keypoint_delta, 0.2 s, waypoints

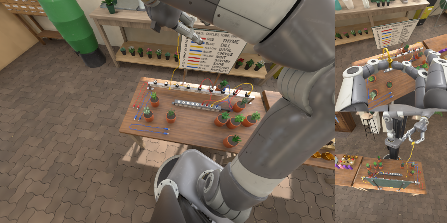R 44 208 487, 44 65 62, 84 -5 -55, 6, tips 0 -18 160, 30 95 176, 0 11 160, -30 95 176. Base. Head 35 61. Camera 857, 0 87 49, 100 0 0

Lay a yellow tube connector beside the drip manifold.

R537513439511494499501494505t500517489i500501499m500479487r500501499 B500500500
